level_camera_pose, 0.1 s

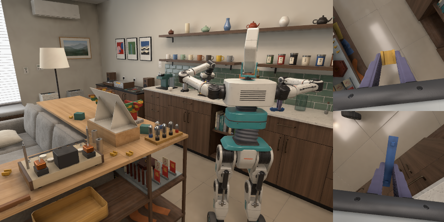R 1023 520 1844, 0 100 0, 7 0 100, 19. L 348 363 1971, -15 91 38, 92 0 38, 33. Base. Camera 661, 0 28 96, 100 0 0
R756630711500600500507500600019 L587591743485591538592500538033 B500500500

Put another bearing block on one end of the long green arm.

R756630711500600500507500600008 L587591743484591538592500539021 B565504572
